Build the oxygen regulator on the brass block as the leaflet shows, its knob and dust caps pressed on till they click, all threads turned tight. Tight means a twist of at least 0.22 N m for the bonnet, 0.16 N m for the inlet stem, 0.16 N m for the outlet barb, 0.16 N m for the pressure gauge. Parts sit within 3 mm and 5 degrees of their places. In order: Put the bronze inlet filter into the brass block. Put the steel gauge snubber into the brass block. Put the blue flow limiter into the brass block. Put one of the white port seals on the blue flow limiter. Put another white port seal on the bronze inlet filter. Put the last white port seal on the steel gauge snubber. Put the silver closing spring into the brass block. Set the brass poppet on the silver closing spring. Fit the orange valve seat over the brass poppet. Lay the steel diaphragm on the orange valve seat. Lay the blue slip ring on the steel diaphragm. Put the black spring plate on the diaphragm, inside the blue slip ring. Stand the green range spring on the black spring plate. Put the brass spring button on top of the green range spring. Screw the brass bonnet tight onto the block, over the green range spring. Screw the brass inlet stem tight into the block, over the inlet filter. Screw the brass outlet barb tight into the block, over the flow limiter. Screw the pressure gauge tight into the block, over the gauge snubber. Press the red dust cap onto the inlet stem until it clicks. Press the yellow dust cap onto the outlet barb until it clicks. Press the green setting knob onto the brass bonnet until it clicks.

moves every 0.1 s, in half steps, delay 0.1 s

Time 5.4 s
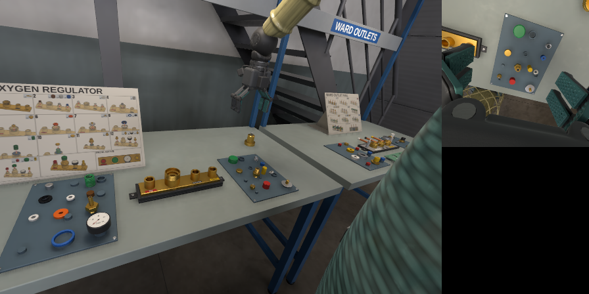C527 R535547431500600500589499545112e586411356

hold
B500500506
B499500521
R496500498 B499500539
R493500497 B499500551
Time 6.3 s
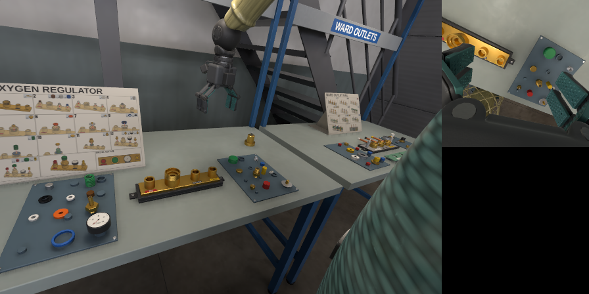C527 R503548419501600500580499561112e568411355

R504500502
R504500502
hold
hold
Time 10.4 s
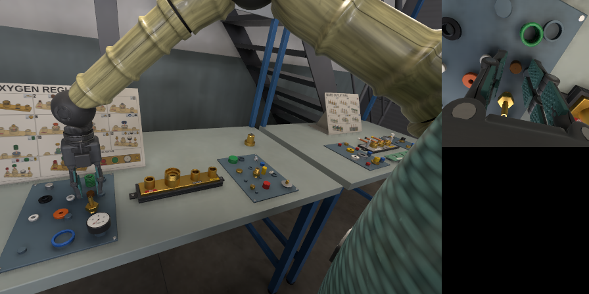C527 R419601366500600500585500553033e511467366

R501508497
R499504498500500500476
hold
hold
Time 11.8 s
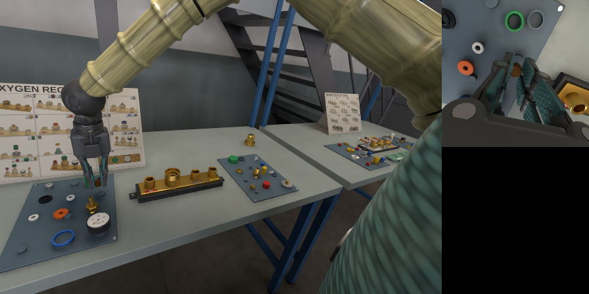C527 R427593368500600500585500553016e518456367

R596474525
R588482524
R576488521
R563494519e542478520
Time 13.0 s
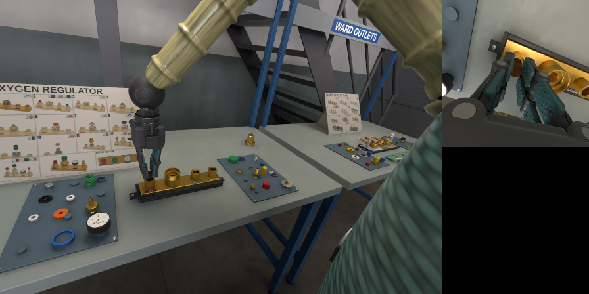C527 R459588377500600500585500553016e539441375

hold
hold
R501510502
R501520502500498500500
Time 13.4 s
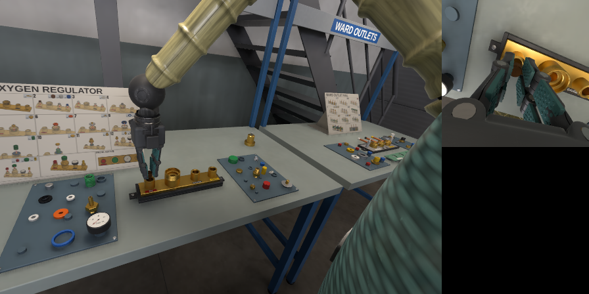C527 R458588377500600500585500553016e539441375

R501522502
R500516500
R502510499
R502506499
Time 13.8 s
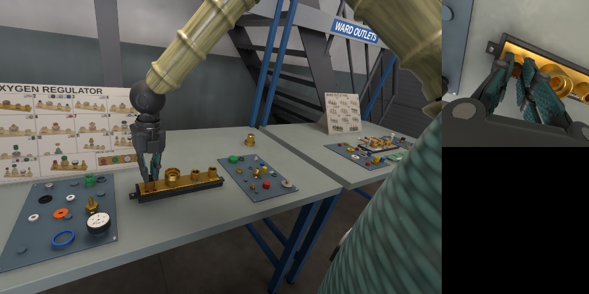C527 R459592378500600500584500554016e537443375

hold
hold
hold
R499500498500500500516
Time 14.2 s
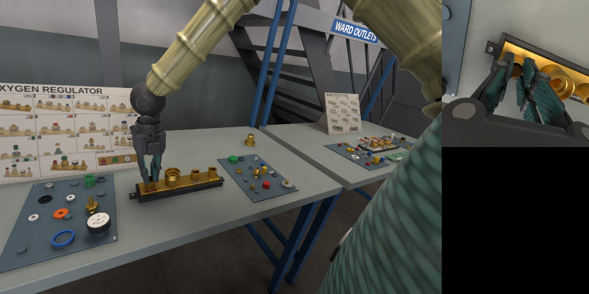C527 R459593378500600500584500554016e537443375

hold
hold
hold
R500496500
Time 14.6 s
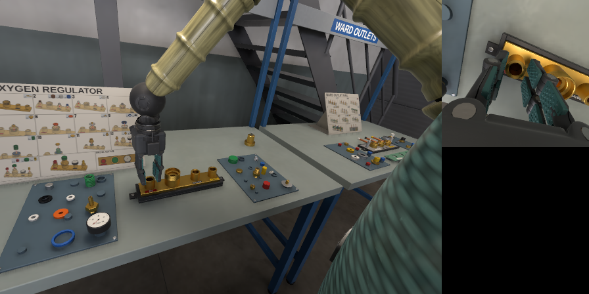C527 R459593377500600500584500554032e536444375

R494486499
R484476498500502500500
R458474494500506500500
R430480491500510500511
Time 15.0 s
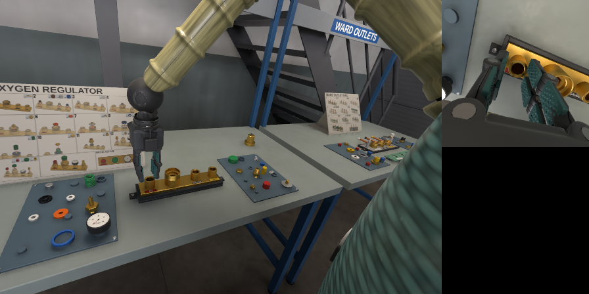C527 R456589377500600500585500553032e537443375

R409490489500510500500e454532485
R396496487500512500532e446544483
R391500488500514500500e439550476
R391502488501514502525e436554473
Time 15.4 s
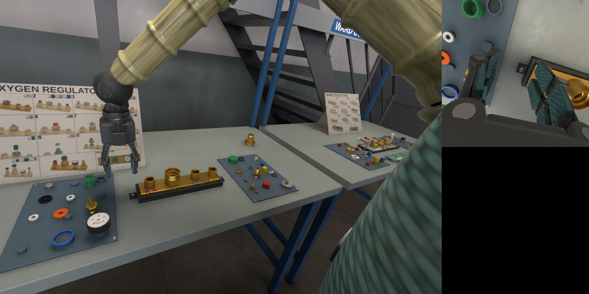C527 R436587375501600500589500545064e528449371

R393506487501512502500
R393508487501512502500
R391512488501514502500e437574470
R393512487501514502500e446592490
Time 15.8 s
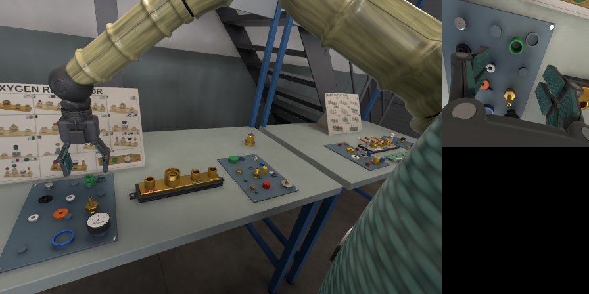C527 R413588372501600500593499537080e514462365

R401514489501512502500e457602504
R413516492499510503500e458596494
R429516494499508503500e466582489
R445518493502506503500e472570490
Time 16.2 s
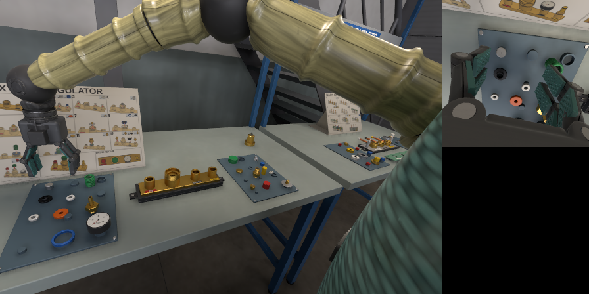C527 R393591370501600499596499529080e503482363

R469520497502504503500e482546495
R490522499501502502500e494524499
R499516503
R501510502
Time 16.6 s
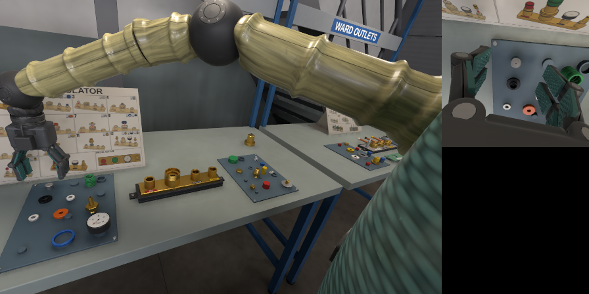C527 R387595369500600500597500526080e499494361

R500504500
hold
hold
hold
hold
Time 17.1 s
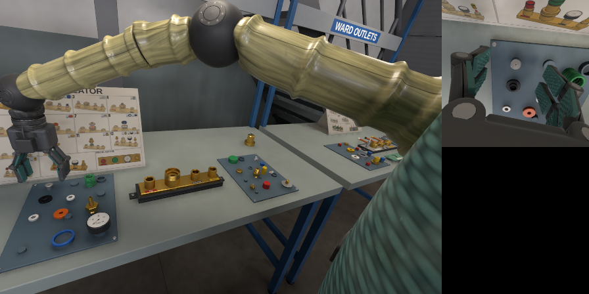C527 R387596369500600500597500526080e499494361

R500508500500500500460
R500520500500500500460
R500526500500500500460
R500526500500500500471
R502522499
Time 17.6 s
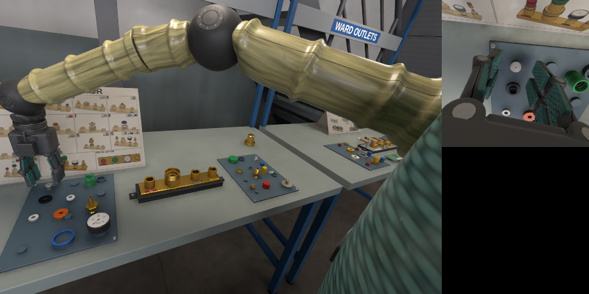C527 R387600369500600500597500526040e498497361

R502514499e501516509
R500506500e503514512
R501504502500500500476e502512511
Re506506508
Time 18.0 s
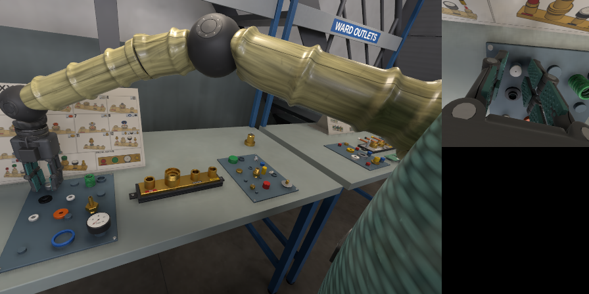C527 R387603369500600500597500526033e498500363

hold
hold
R499500498
hold
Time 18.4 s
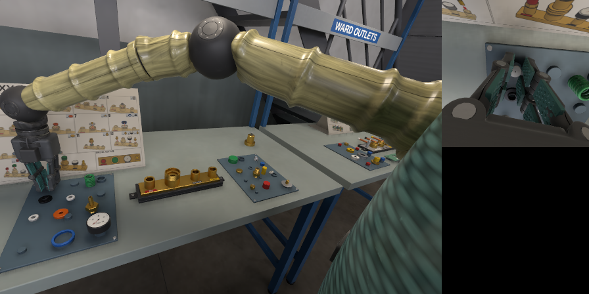C527 R387603370500600500597500526016e499501364

hold
hold
R502484499
R508468502
R532454508
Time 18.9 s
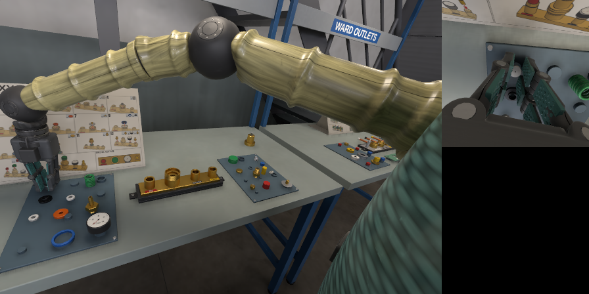C527 R387603369500600500596500526016e499500364

R560452515
R586454522e562408555
R603462525e573410560
R609470527e575416556
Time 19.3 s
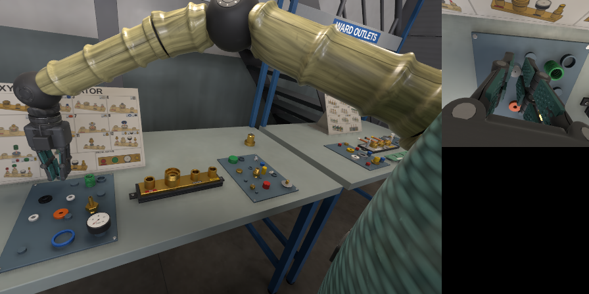C527 R396594371500600500597500526016e507484371

R609474527499500498500e575424549
R609478527e577430545
R611482527e578438542
R611484527e579442539
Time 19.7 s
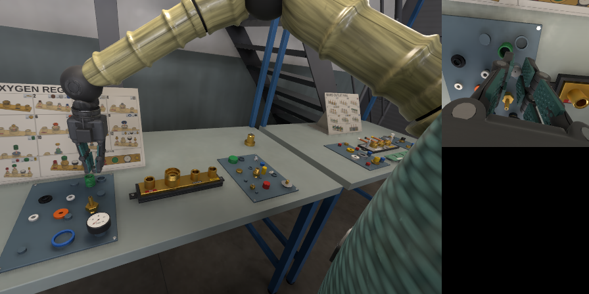C527 R422588377499600500597501526016e524466381

R611486527e578446535
R610486528e580450531
R611488527e581454528
R612490529e583458527
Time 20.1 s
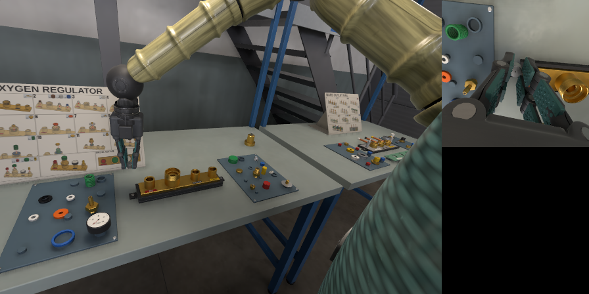C527 R445585383499600500597501526016e541454389

R611490527e581460525
R611492527e583464524
R609492527e583468520
R605496524e579472518
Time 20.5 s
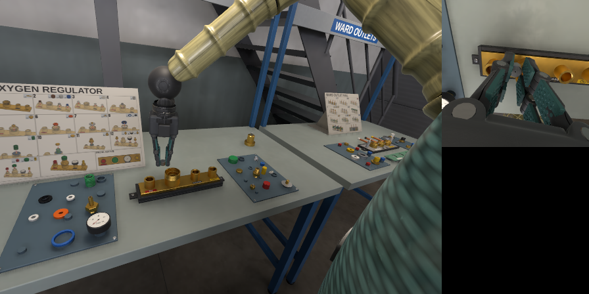C527 R469583389499600500597501526016e559445394

R595498524e572478515
R574506518e553486511
R552514514e532496508
R524520508e506504506
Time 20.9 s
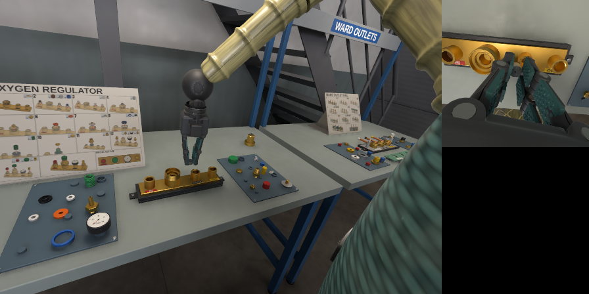C527 R489583393499600500597501526016e574440397

R508524502e492508506
R499518498e488508503
R499510498
R500504500
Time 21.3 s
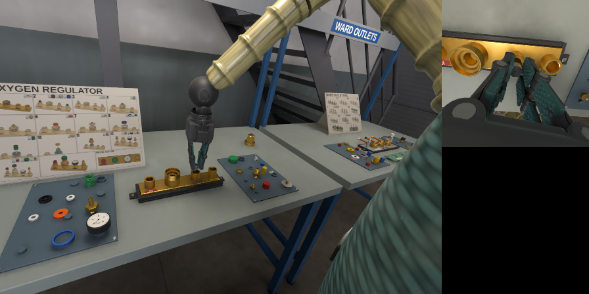C527 R493587394500600500597500526016e574441398

R500502500
hold
hold
hold
hold
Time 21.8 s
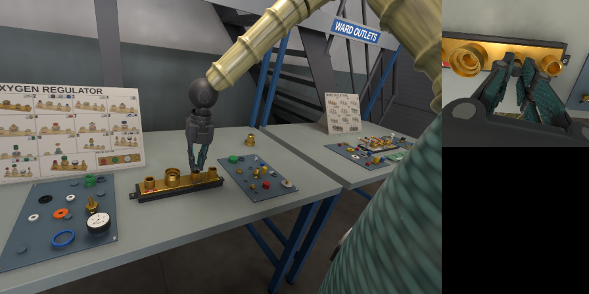C527 R492588394500600500597500526016e574442398

hold
R499498498
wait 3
R500510500
R503520501
R500522500
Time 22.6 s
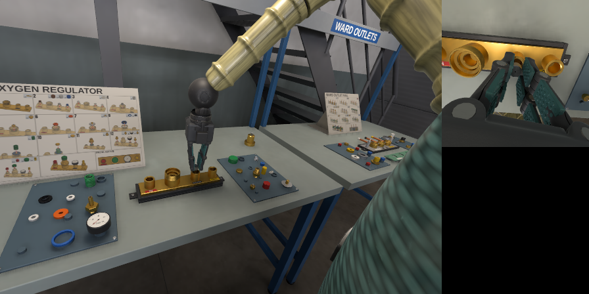C527 R492588394500600500597500526016e573442398

R500516500
R500510500
hold
hold
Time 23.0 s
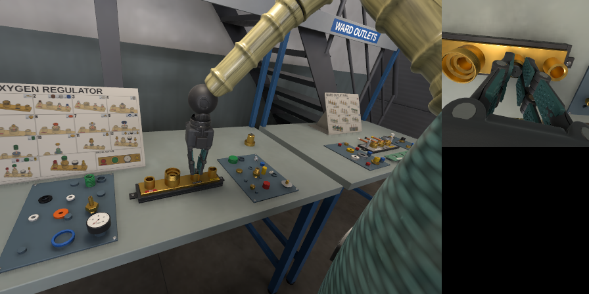C527 R493592395500600500597500526016e571444398

hold
R499500498500500500516
hold
hold
hold
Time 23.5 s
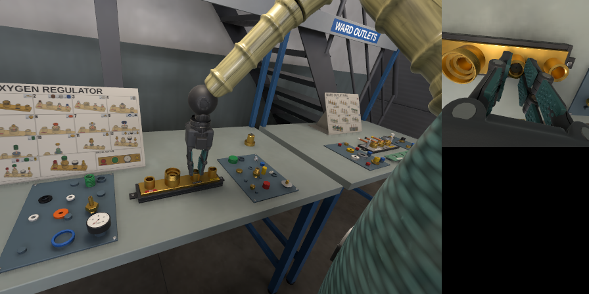C527 R492593394500600500597500526031e571444398

R504492502
R508480504
R524474515500498500500e540488507
R549478530501496502500e563492516
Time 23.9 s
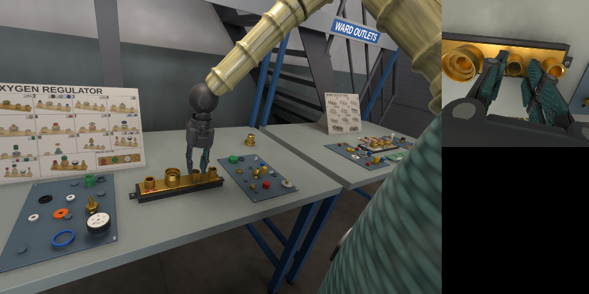C527 R493591395500600500597500526032e572443398

R570486545500494500507e581494521
R584490555500492500500e591498521
R587494560500492500520e595502521
R589500559502492499500e595506521
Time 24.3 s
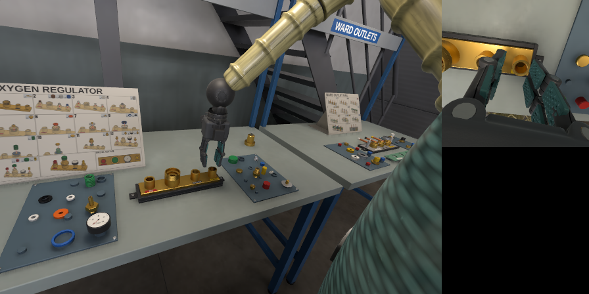C527 R505587402500600500596500529039e589441402

R591502558502494499524
R592504559500494500500
R592506559499492498512e595516514
R592508559501492497500e594522512
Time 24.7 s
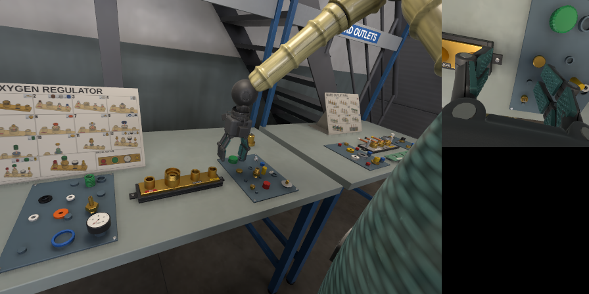C527 R527587416499600500594501535075e610443406

R590508560502492499500e591522507
R589510561502494499500e589522504
R585512556502494499500e580522502
R577512552502494499500e571522499
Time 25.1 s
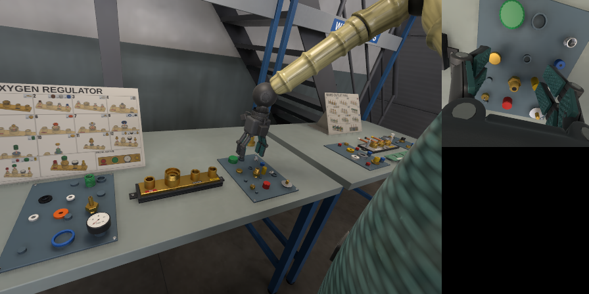C527 R546589429499600499591501540080e631448408

R565512544501494497500e557520499
R554514534501496497500e542518499
R534516523502498499500e524514501
R515518512e503510505
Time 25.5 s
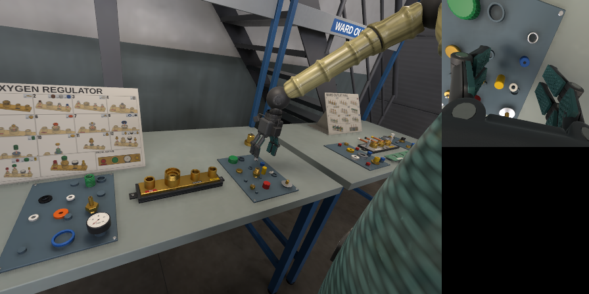C527 R561592438499600499590501544080e644453408

R502516503e493506507
R497512499
R499506498
hold
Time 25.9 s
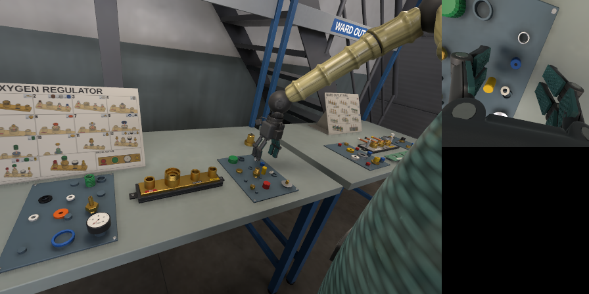C527 R563596440500600500590500545080e645455409

R499500498
hold
hold
hold
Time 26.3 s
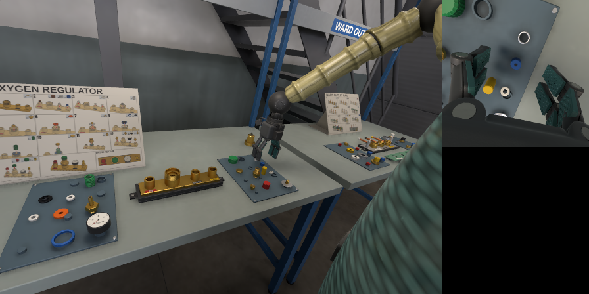C527 R563596440500600500590500545080e644455409

R502508499500500500460
R502520499500500500460
R499528498500500500460
R497528499500500500467
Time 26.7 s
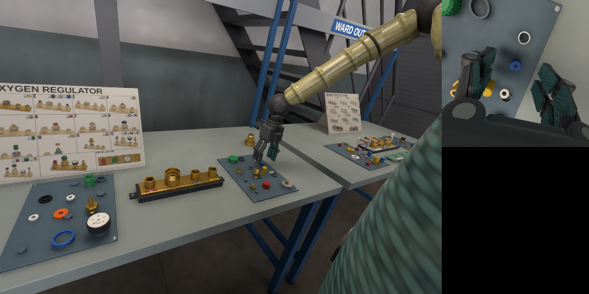C527 R564599440500600500590500545054e643456410

R499522498
R501514497e497510507
R499506498e502506503
R500504500500500500476
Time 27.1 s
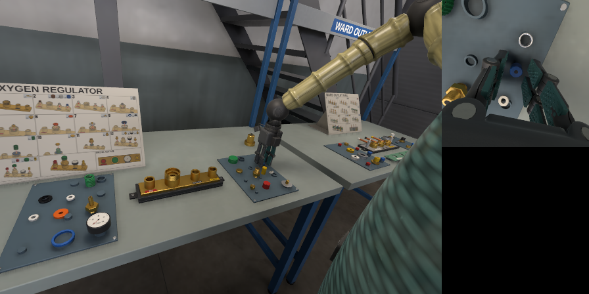C527 R564604440500600500590500545034e641458412

hold
hold
hold
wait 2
R499484498
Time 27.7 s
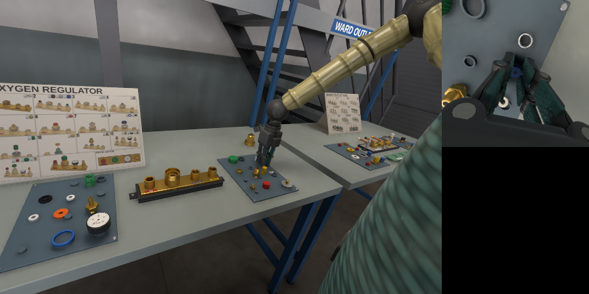C527 R564604440500600500590500545016e641459412

R495468496
R477456484
R455454468e478470488
R434458455e456468491
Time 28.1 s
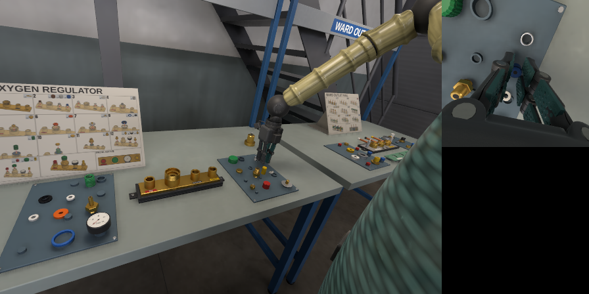C527 R562599439499600500590501544016e641455410

R420464445e438468493
R414472439e427472495
R414476439e425476495
R414482439e422480494
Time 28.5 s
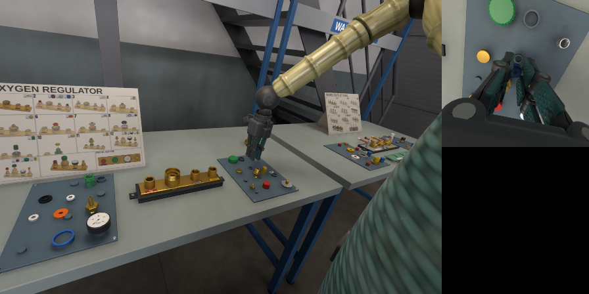C527 R546591428500600500590500545016e628448408

R413484438e419482494
R411486439e418484492
R414488439e419488489
R421494446e424492490
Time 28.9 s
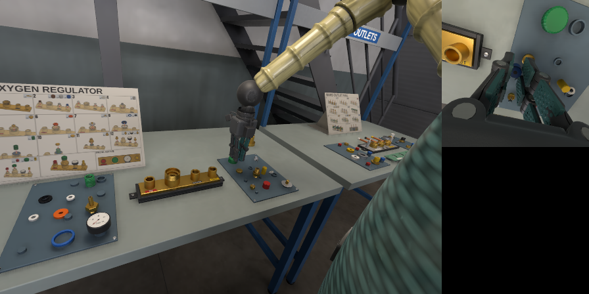C527 R527587415500600500590500544016e610444406

R430496453e433496489
R443498461e447498492
R457500468e457500493
R471502478e471502495
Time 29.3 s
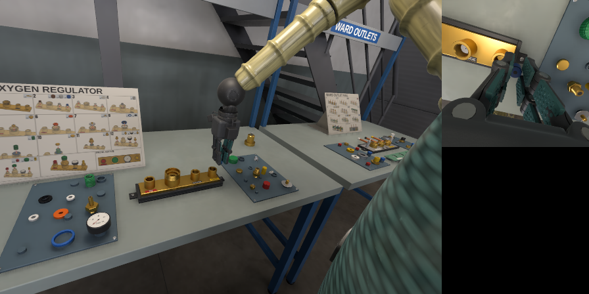C527 R512586405500600500590500544016e595442404

R482506488
R492508496
R497508499
R500504500
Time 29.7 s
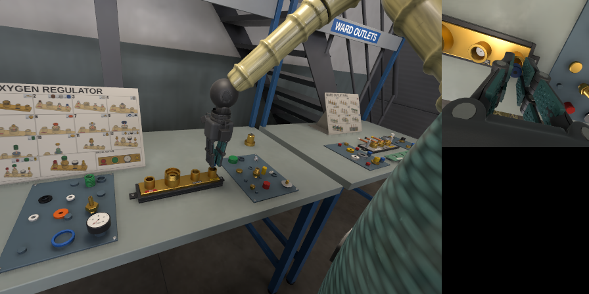C527 R507588402500600500590500545016e590443403

hold
hold
R500510500
R500520500
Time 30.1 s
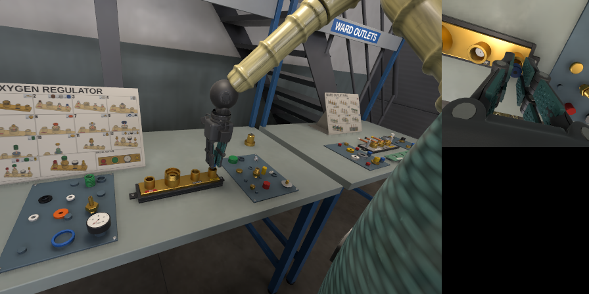C527 R507588402500600500590500545016e590443403

R500522500
R500516500
R502508499
R502504499
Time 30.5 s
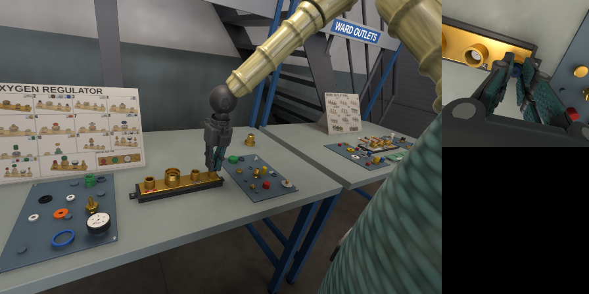C527 R507592402500600500590500545016e587444404

R500502500
hold
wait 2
R499500498500500500516
hold
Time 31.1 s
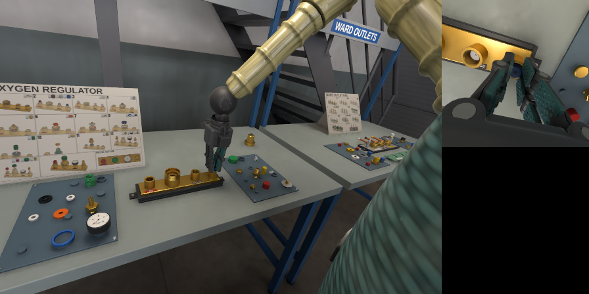C527 R508593402500600500590500545016e587445404

hold
hold
R504494502500498500500
R509484503500496500500
